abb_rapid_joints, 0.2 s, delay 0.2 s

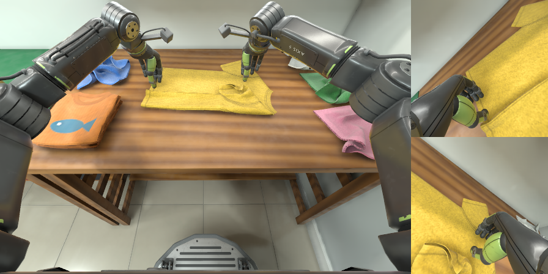R joints 92 22 -86 62 -116 72 -132, 676 -145 38, -5 0 -100, 99 -11 -5, 26, tips 15 26 124, 21 67 125, 4 67 125, -12 68 122, -28 70 109. L joints 84 29 -70 69 64 -80 31, 638 175 34, -15 2 -99, -98 10 15, 26, tips 15 -26 124, 21 -67 125, 4 -67 125, -12 -68 121, -28 -70 109. Torso joints 218. Base. Head 0 52. Camera 99 0 400, 62 0 -78, 0 -100 0
T_ROB_R: MoveAbsJ [92.4,22.1,-85.5,61.7,-115.8,72.2,-131.5], vmax, fine, tool0;
T_ROB_R: g_MoveTo 26.5;
T_ROB_R: Set_thumb [15.2,25.9,124.2];
T_ROB_R: Set_index [21.3,67.4,125.2];
T_ROB_R: Set_middle [4.3,67.4,125.1];
T_ROB_R: Set_ring [-12.3,67.9,121.6];
T_ROB_R: Set_little [-27.5,69.8,109.0];
T_ROB_L: MoveAbsJ [84.4,28.8,-69.7,68.7,64.0,-80.2,31.0], vmax, fine, tool0;
T_ROB_L: g_MoveTo 26.2;
T_ROB_L: Set_thumb [15.3,-26.1,123.9];
T_ROB_L: Set_index [21.1,-67.3,125.0];
T_ROB_L: Set_middle [4.1,-67.4,125.3];
T_ROB_L: Set_ring [-12.3,-67.6,121.5];
T_ROB_L: Set_little [-27.6,-70.3,109.4];
Set_torso [218.0];
Set_base [0.0,0.0,0.0];
Set_head [-0.1,51.5];

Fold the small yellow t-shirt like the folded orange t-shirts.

T_ROB_R: MoveAbsJ [92.8,22.3,-86.1,62.3,-119.2,69.3,-129.8], vmax, fine, tool0;
T_ROB_R: g_MoveTo 26.6;
T_ROB_R: Set_thumb [15.4,26.2,124.3];
T_ROB_R: Set_index [21.5,67.5,125.7];
T_ROB_R: Set_middle [4.3,67.3,125.1];
T_ROB_R: Set_ring [-12.3,68.3,121.6];
T_ROB_R: Set_little [-27.3,69.4,108.9];
T_ROB_L: MoveAbsJ [84.5,28.5,-69.2,68.5,60.7,-75.7,31.4], vmax, fine, tool0;
T_ROB_L: g_MoveTo 26.4;
T_ROB_L: Set_thumb [15.2,-26.2,123.9];
T_ROB_L: Set_index [21.0,-67.2,125.0];
T_ROB_L: Set_middle [4.2,-68.1,125.1];
T_ROB_L: Set_ring [-12.3,-67.7,121.5];
T_ROB_L: Set_little [-27.5,-70.3,109.4];
Set_base [0.1,-0.1,0.0];
Set_head [0.1,51.5];
